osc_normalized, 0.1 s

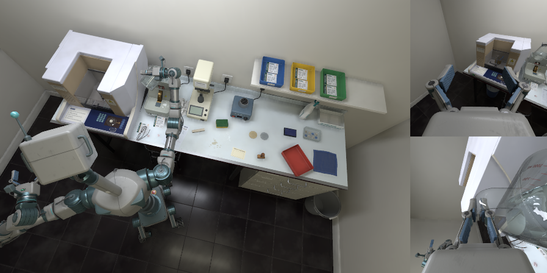R 678 -286 412, 49 83 -27, 23 -42 -87, 8. L 187 312 535, 100 -2 -7, -3 -100 -3, 96. Base. Camera -278 -317 1496, 35 -17 -92, -32 -95 5

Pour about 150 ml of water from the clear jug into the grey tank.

[0.000, 0.000, 0.000, 0.000, 0.000, 0.000, 1.00, 0.000, 0.000, 0.000, 0.000, 0.000, 0.000, -1.00, 0.000, 0.000, 0.000]
